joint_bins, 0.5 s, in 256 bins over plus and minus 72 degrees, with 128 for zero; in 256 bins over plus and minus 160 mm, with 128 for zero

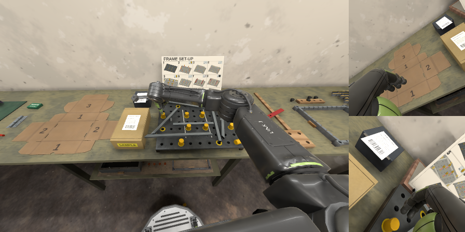R joints 85 11 -91 71 47 -78 69, 622 -29 932, 1 -13 -99, 100 -8 2, 31, tips 15 23 124, 24 69 125, 6 70 125, -10 40 66, -22 40 58. L joints 74 108 -34 121 104 -86 20, 303 432 1178, 0 0 -100, -100 0 0, 96, tips 15 12 123, 21 -106 124, 4 -106 125, -13 -107 122, -28 -104 102. Torso joints 420. Base. Head -10 45. Camera 102 -11 1391, 70 -13 -71, -18 -98 0

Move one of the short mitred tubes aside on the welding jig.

126 144 132 145 136 149 98 85 128 128 128 128 128 128 128 128 128 128 128 128 129 127 129 128 128 128 128 128 128 128 255 128 128 128 128 128 128 128 128 128 128 128 128 128 128 128 128 128 128 128 128 128
